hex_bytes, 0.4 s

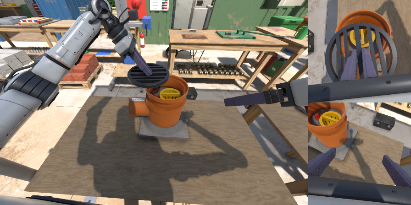R 296 240 254, -14 77 62, 98 0 21, 128. L -26 260 452, 55 83 2, 3 0 -100, 13. Base. Camera 611, 0 71 70, 100 0 0

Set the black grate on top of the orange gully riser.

800800800800800800003A3A882B0B78B80088CFFF800800800
